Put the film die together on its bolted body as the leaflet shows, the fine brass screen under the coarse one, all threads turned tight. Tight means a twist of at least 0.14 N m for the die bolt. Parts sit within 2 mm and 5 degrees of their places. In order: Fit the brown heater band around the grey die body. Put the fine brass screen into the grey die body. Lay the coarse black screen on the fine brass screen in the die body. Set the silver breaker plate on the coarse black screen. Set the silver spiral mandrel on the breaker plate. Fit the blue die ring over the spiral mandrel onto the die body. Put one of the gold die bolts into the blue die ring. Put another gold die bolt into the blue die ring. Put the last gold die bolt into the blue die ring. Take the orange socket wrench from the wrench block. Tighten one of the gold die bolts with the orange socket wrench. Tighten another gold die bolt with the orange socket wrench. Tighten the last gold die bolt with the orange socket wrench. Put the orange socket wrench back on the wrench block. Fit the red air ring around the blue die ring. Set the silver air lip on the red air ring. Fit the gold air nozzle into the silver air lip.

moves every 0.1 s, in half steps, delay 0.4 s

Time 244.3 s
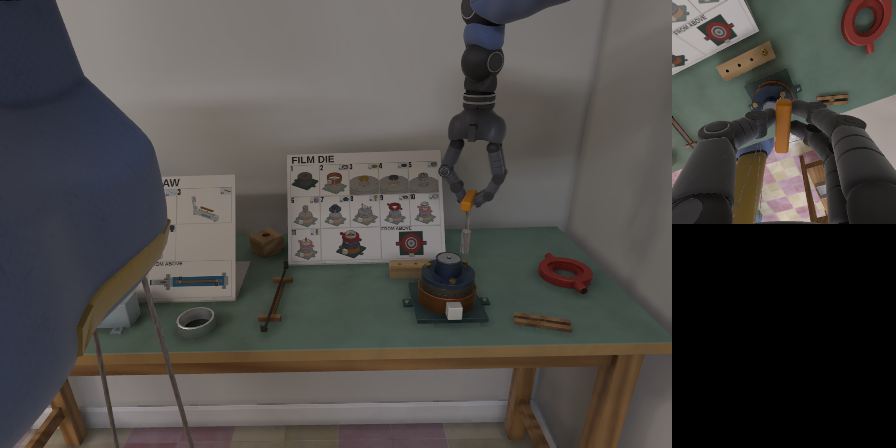C524 R568584476501600500590499457014t500480676i515517678m485517677e598468376

R501500506
R501500508
R501500506
R500504502
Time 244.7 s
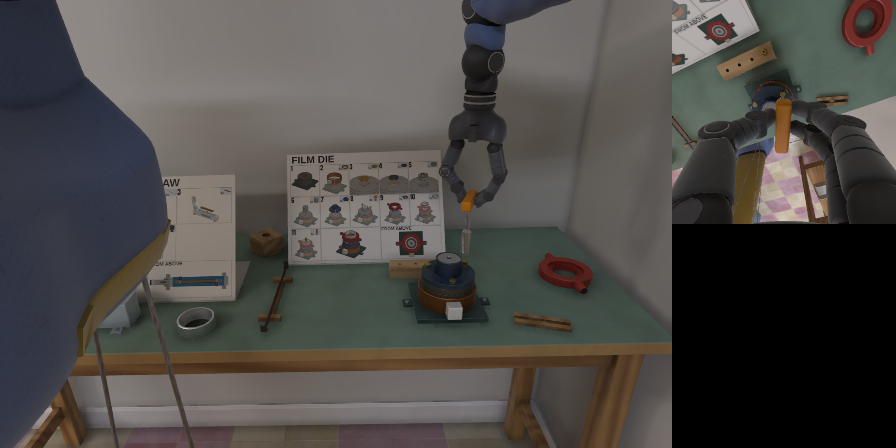C524 R568584476500600500590500456014t500480676i515516678m485517677e598468377

R498506498
R496506498
R496506498
R496506498
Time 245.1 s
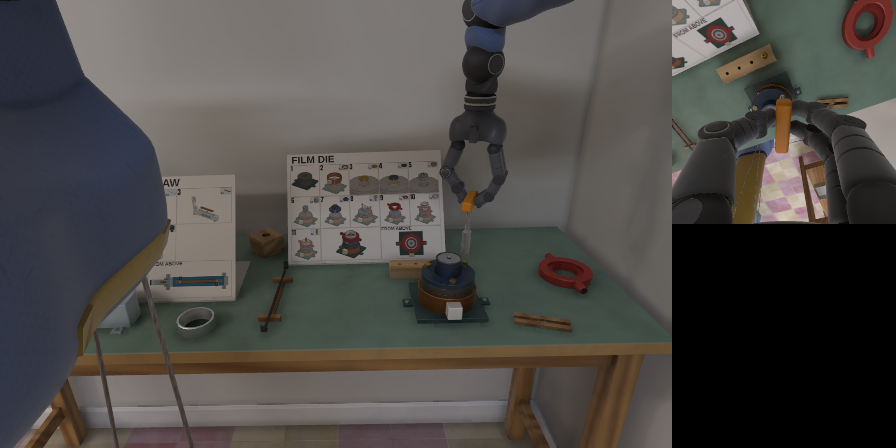C524 R569585478500600500590500456014t500480676i515517678m485517677e598468378

R498506498
R498506498
R498508498500500502500
R496506498
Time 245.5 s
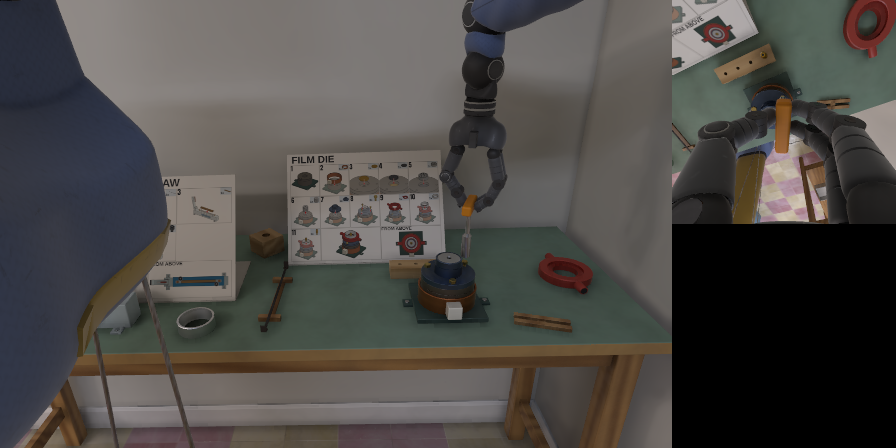C524 R569588477500600500590500456014t500480676i515517678m485517677e598469378

R496506498
R498504500
R498504500
hold
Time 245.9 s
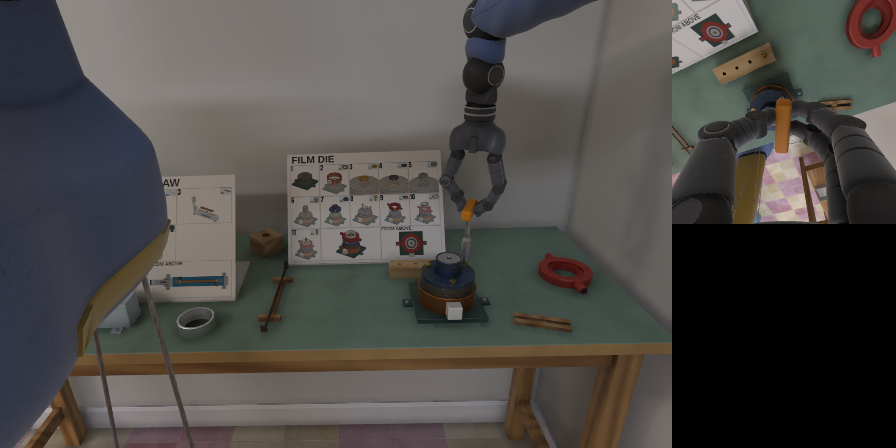C524 R569590477500600500590500456014t500480676i515517678m485517677e598470379

hold
hold
R501494492500540498500
R503494488500580498500e503506490
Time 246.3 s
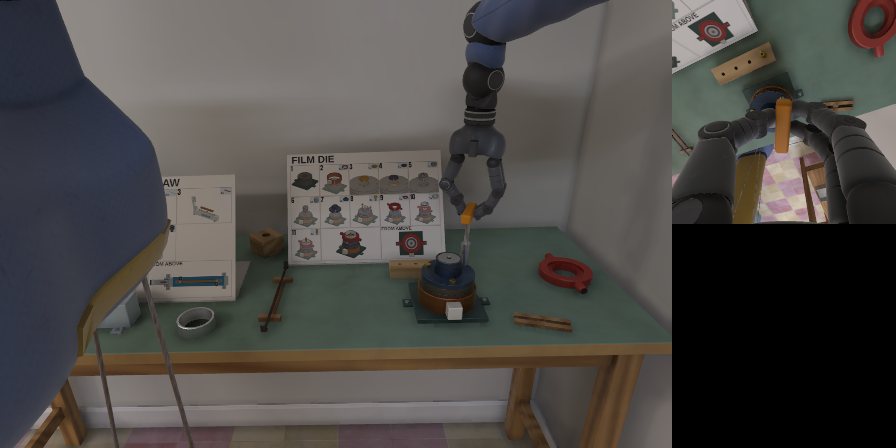C524 R569592478500600500590500456014t500480676i515516678m485517677e598471379

R503496488500594500500e505506488
R503496488500594500500e503510490
R501496486500596500500e501508490
R497496486498596500500
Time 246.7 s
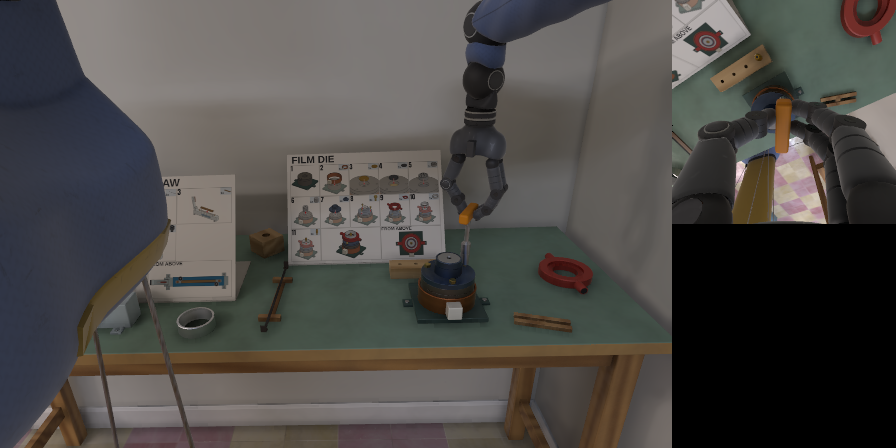C524 R570592477500600500573500432014t500480676i515516678m485517677e598471378

R495496488498594500500
R493496487500592498500
R491496487500592498500e503506492
R491496489500592500500e502504496
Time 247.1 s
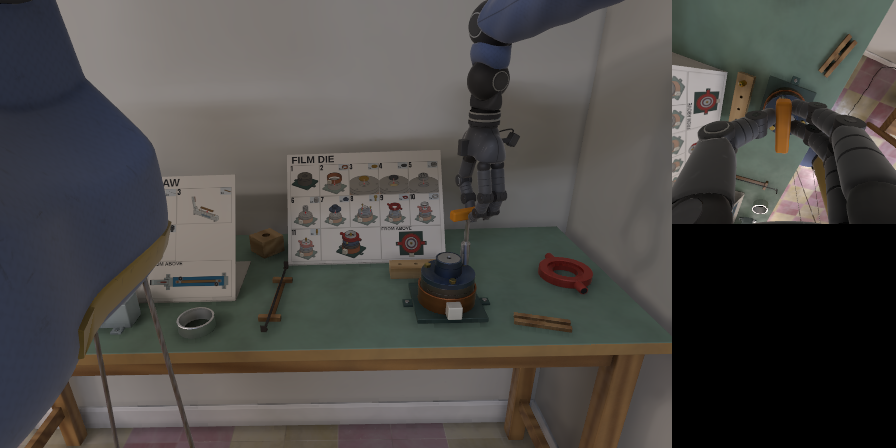C524 R570592474500600500518500402014t500480676i515516678m485517677e599472375

R491496491500592500500e500506496
R489496493500592500500e500504498
R486496495500592500500
R486496497500592500500
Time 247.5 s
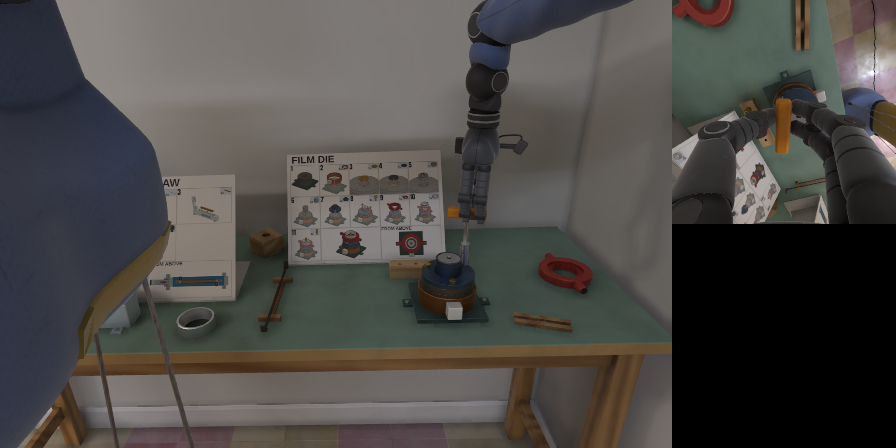C524 R569592472500600500450500413014t500480676i515516678m485517677e599474373

R486496497500590500500
R486494499500590500500
R486496501500592500500e499502508
R488496503500592500500
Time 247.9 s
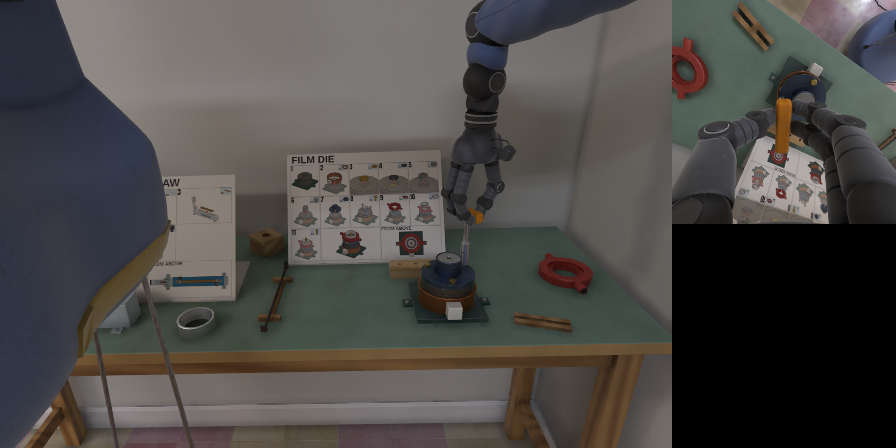C524 R567592471500600500403500474014t500481676i515516678m485517677e600475373

R490494505500592500500
R490496505500592500500
R491496507500592500500
R493496509500594498500e497504512
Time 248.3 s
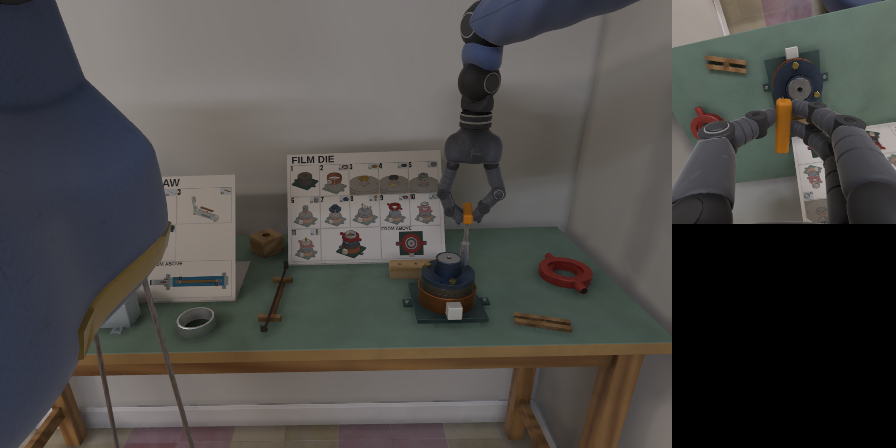C524 R565592471500600500409500541014t500480676i515516678m485517677e599476374

R495496510500596498500e497500514
R495496510500596500500e497502512
R499496510500594500500
R501496508500594498500
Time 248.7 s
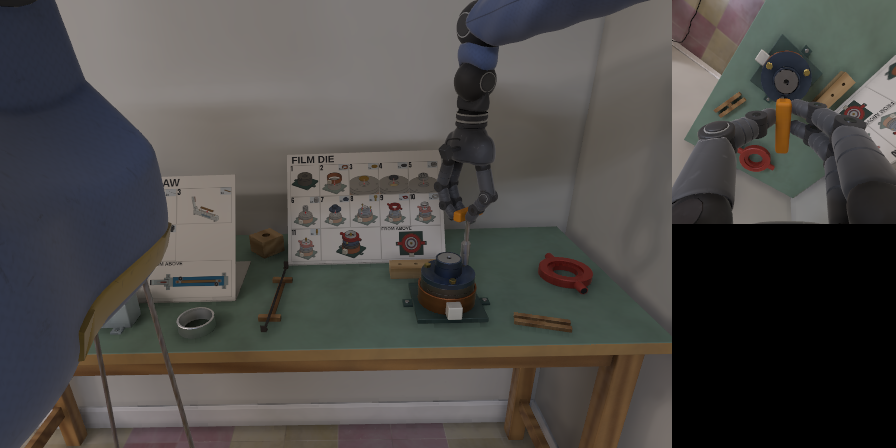C524 R564592473500600500458500591014t500480676i515516678m485517677e599478376

R501496506500596498500
R505496506500598498500
R508496505500596498500e497506506
R504490504502566498500e500498500
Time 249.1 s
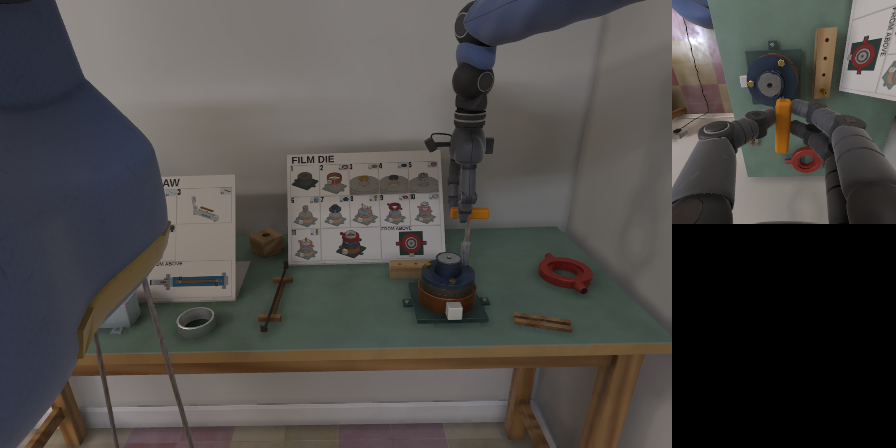C524 R564592476500600500528500596014t500480676i515516678m485517677e598479378

R498486500502526500500
R496482498500504500500
R496478498500496500500
R492488495500466500500
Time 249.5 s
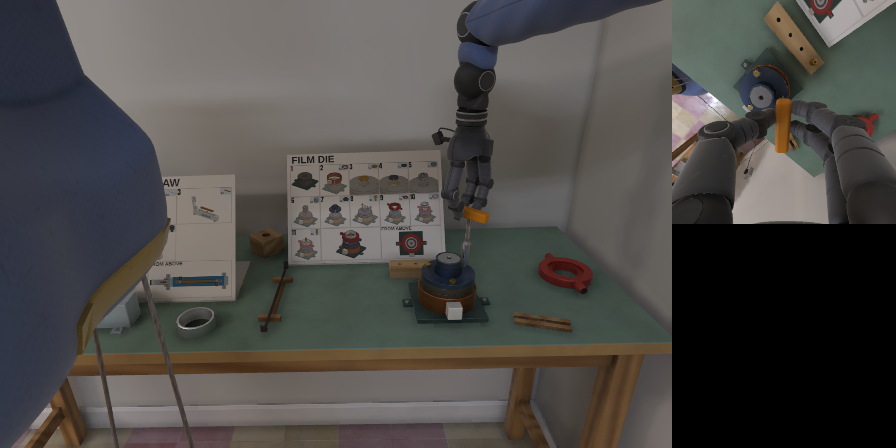C524 R565592478500600500581500559014t500480676i515516678m485517677e598479378

R491494493500428500500
R491496491500408500500
R491496489500404500500e500496502
R491496487498404500500e500490500
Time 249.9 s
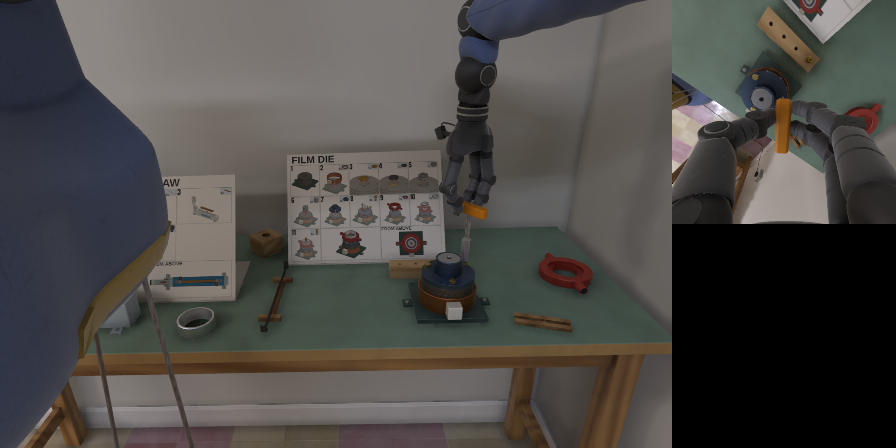C524 R565589477500600500575500566014t500480676i515517678m485517677e598479377

R493496487500404500500e502492500
R495496488500404500500e501498492
R499494488500406500500e503496494
R501496486500406500500
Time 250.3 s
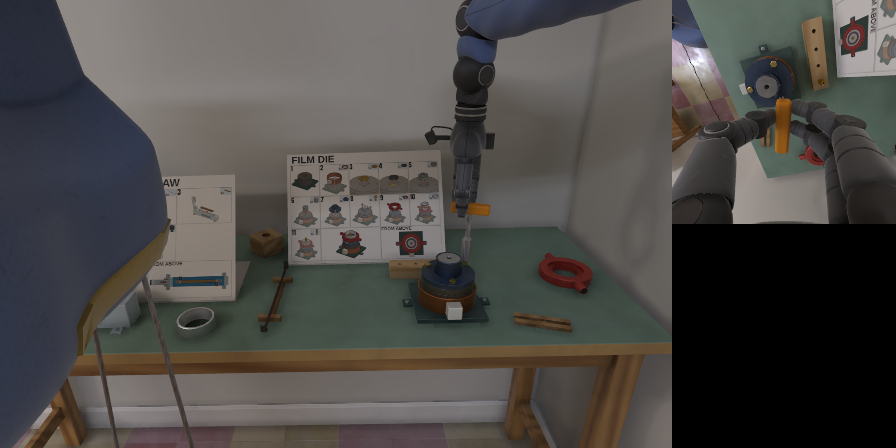C524 R564589475500600500514500599014t500480676i515517678m485517677e598477377

R503498486500406500500
R505492490500408500500
R505496490500408500500e502494498
R505496492500408500500
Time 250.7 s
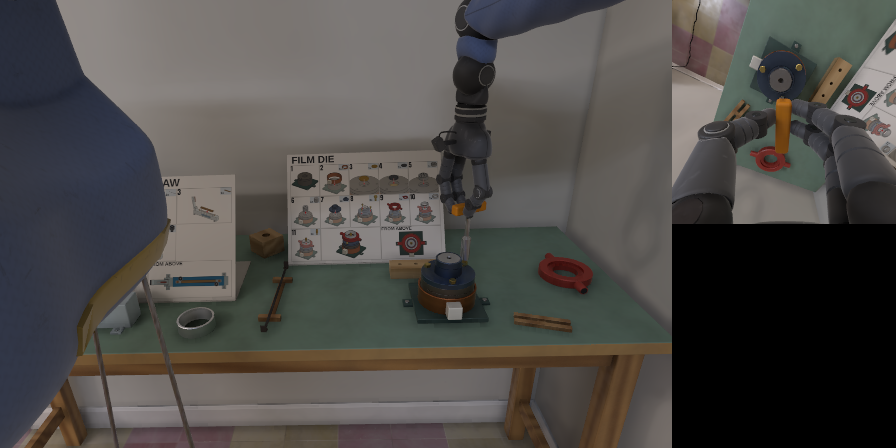C524 R564590473500600500445500583014t500480676i515517678m485517677e599476375

R507496493500408500500
R508496495500408500500
R508494499500408500500e502494502
R508496501500408500500e500494504
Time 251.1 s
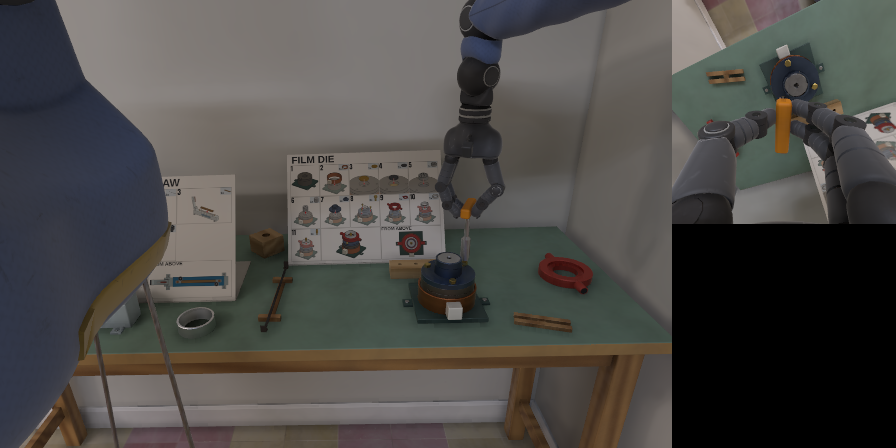C524 R565589471500600500404500528014t500480676i515517678m485517677e599475373

R508494503500406500500e500498504
R508496503500406500500e498496504
R506496505502408500500e500496502
R503494506502408500500
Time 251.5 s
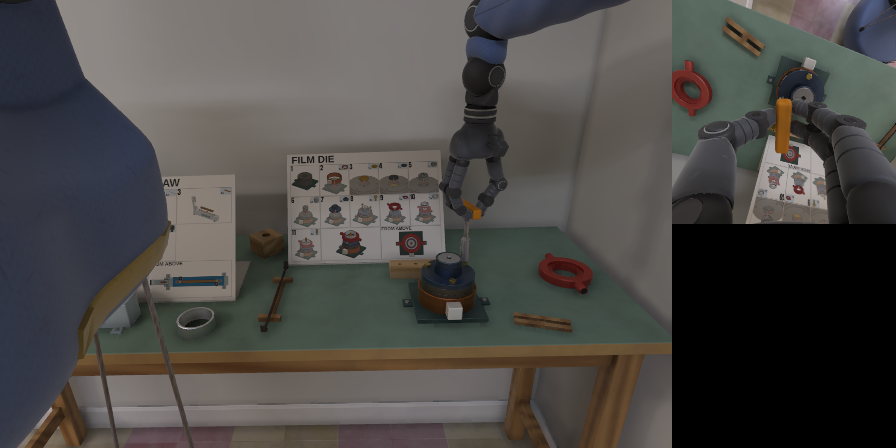C524 R568589471500600500409500459014t500480676i515517678m485517677e600474372

R503496506500408500500
R501498508500408500500
R499498508500416500500e497496512
R498496504500450500500e497492510
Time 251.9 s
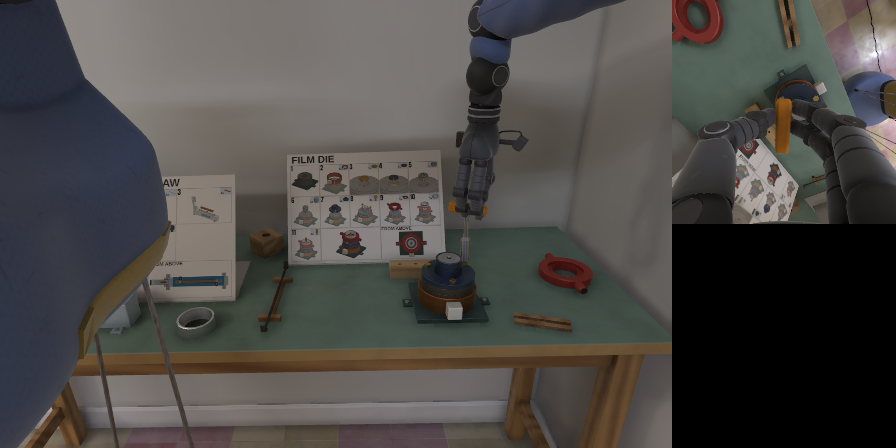C524 R570589473500600500457500410014t500480676i515517678m485517677e599473373

hold
hold
hold
R498498498
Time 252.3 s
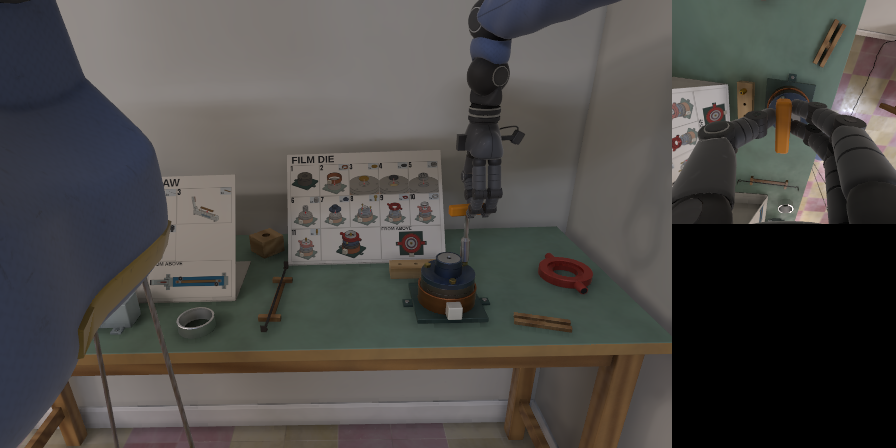C524 R570590474500600500512500401014t500480676i515517678m485517677e599472375

R498504498
R498506498
R498506500
R496506498
